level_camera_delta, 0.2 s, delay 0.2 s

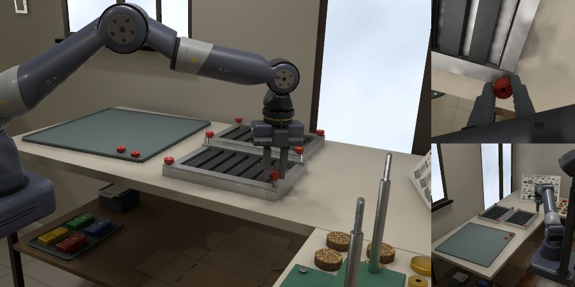R 140 381 954, -1 100 0, 100 1 9, 24. Base. Camera 445, 0 31 95, 100 -1 0

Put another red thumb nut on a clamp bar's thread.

R500501500500508499476
